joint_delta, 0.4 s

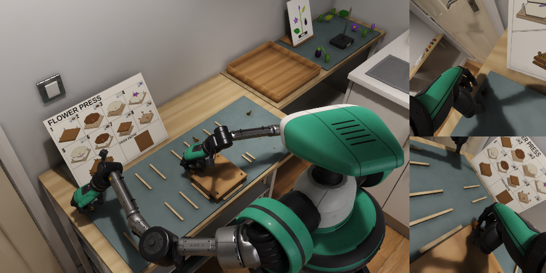R joints 65 21 -68 101 39 -74 40, 503 63 55, 0 1 -100, 85 52 0, 2, tips 18 34 106, 18 58 108, 6 45 63, -10 42 56, -22 42 51. L joints 68 41 -55 61 29 -83 76, 647 430 33, 0 0 -100, -48 -88 0, 14, tips 17 -26 106, 17 -68 108, 6 -43 75, -10 -41 66, -21 -39 60. Torso joints 254. Base. Camera -199 653 1173, 52 -48 -71, -68 -73 0

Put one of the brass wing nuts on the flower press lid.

R494499496496493507501498t501508496i502492495m500499501r500500500l501499501 L500500500500500500500501t500500500i500500500m500500500r500500500l500500499 B500500500
